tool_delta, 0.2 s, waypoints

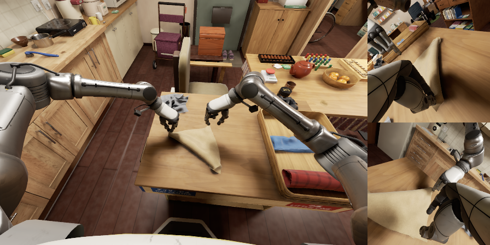R 138 531 429, 0 100 0, -100 0 -1, 17, tips 15 27 134, 16 74 135, 6 47 80, -11 43 72. L -67 601 444, 0 100 0, -96 0 27, 0, tips 17 -42 134, 18 -56 136, 7 -48 68, -11 -47 60. Base. Camera 638, 0 78 63, 100 0 0

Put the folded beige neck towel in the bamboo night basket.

R462509520500500490499t500498500i499500500m501500500r500501500 L500500500500500500501t505462480i508537478m500500500r500500500 B500500500
